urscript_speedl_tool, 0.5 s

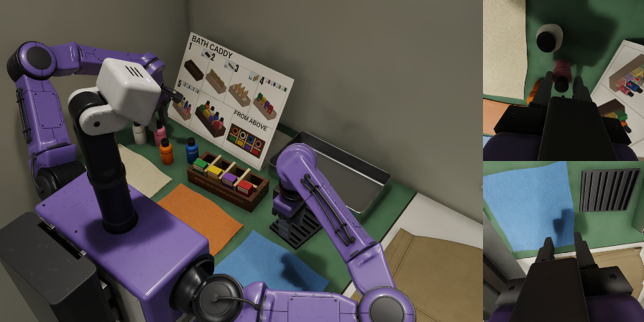R 114 900 690, 0 100 0, 62 0 78, 39. L -267 979 1159, 0 100 0, 59 0 81, 39. Base. Camera 1062, 0 70 71, 100 0 0

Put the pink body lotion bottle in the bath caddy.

speedl(in_tool([0.000, 0.000, 0.000, 0.00, 0.00, 0.00]), a=5) # right
rq_move(149) # right
speedl(in_tool([0.000, 0.000, 0.000, 0.00, 0.00, 0.00]), a=5) # left
rq_move(217) # left
set_base([0.000, 0.000, 0.000])
